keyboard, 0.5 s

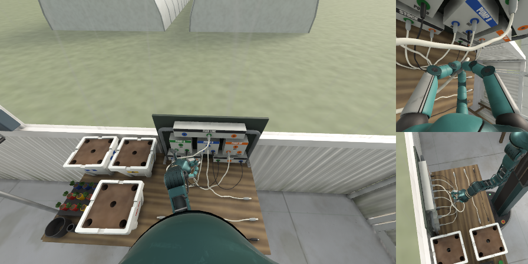R -18 658 360, 54 65 54, 84 -38 -39, 8, tips 0 -11 154, 8 5 153, -15 9 153. Base. Camera 1694, 0 74 67, 100 0 0

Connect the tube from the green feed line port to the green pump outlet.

> a44 f5 w41 i1 q20 x8
